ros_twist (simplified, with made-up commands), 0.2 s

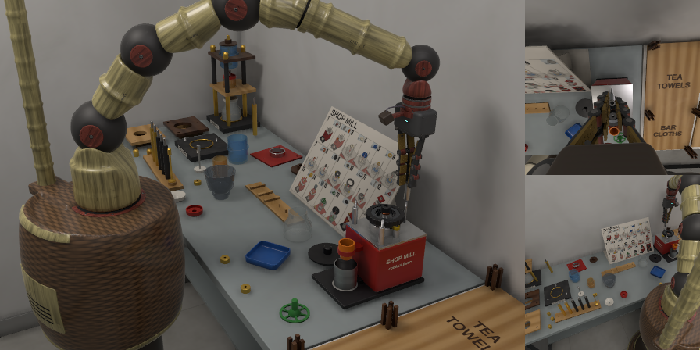R 509 -560 261, 0 0 -100, -35 -94 0, 11. Camera -686 -1222 907, 65 62 -43, 69 -73 -2

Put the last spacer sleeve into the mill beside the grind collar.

twist: {linear: {x: 0.000, y: -0.003, z: -0.021}, angular: {x: 0.00, y: 0.00, z: 0.00}}
gripper: {position: 0.008}
